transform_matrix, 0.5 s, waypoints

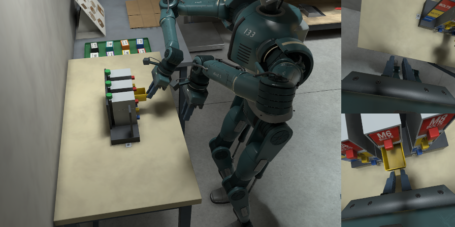R 469 -72 974, 50 -1 -87, 0 -100 1, 15. L 372 199 1079, 25 0 -97, -1 -100 -1, 22. Base. Camera 584 1057 1875, -13 -73 -67, -98 18 0
right matrix: 0.866 -0.004 0.501 0.469 0.000 -1.000 -0.008 -0.072 0.501 0.007 -0.866 0.974; gripper: 0.015
left matrix: 0.968 -0.006 0.252 0.372 -0.007 -1.000 0.003 0.199 0.252 -0.005 -0.968 1.079; gripper: 0.022
base: 0.000 0.000 0.000

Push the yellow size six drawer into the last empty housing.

right matrix: 0.873 -0.004 0.488 0.522 -0.002 -1.000 -0.005 -0.072 0.488 0.004 -0.873 0.975; gripper: 0.007
left matrix: 0.968 -0.006 0.252 0.372 -0.008 -1.000 0.004 0.199 0.252 -0.005 -0.968 1.079
